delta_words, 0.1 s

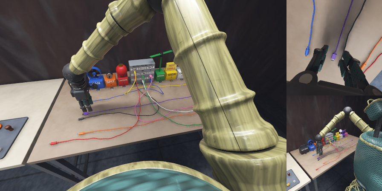R -333 522 445, -6 100 -1, 23 0 -97, 46. Base. Head -13 44. Camera 590, 0 70 71, 100 0 0

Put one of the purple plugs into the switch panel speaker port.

R down 7 cw 1 close 17 B500500500
